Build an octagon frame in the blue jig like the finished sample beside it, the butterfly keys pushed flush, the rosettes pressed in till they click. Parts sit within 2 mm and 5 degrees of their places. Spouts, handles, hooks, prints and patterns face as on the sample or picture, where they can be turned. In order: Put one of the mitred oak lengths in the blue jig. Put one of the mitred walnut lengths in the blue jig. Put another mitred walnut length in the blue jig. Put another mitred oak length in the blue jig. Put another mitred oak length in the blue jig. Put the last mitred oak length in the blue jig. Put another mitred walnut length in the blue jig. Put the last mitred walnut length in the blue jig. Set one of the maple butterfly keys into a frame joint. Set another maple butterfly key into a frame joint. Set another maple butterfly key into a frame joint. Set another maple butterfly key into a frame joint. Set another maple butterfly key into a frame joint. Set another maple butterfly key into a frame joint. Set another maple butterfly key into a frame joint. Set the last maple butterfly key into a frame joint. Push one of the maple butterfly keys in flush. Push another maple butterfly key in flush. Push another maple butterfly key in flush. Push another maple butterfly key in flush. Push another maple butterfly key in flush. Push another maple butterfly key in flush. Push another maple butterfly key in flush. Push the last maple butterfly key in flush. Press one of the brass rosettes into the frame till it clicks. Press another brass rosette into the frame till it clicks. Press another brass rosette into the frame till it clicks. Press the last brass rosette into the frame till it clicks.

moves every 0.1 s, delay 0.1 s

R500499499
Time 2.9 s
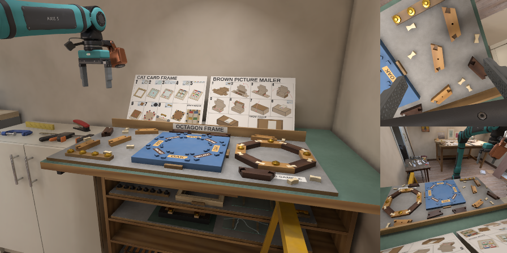C515 R416521477500600500410500543110

B502496500
B506486500
B512472500
B518459500
B522449500
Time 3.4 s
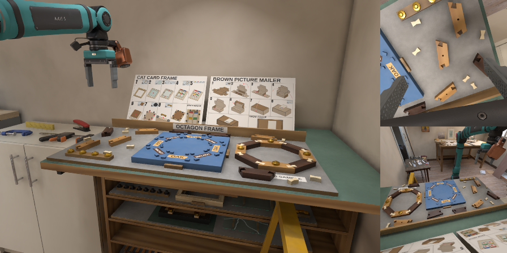C515 R424521477500600500410500543110

B525443499
B525442499
B523446500
B520454500
B515465500
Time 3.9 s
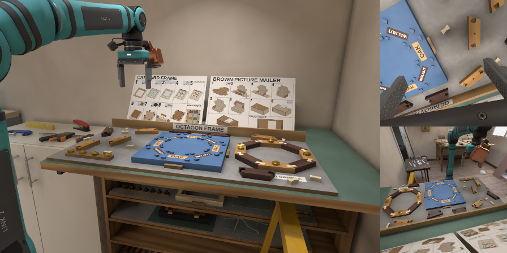C515 R455521476500600500410500544110

B509479499
hold
hold
hold
hold
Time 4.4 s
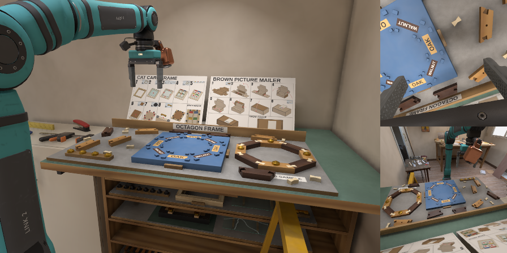C515 R463521475500600500410500544110

hold
hold
hold
R496503499
R491507498
R478513498
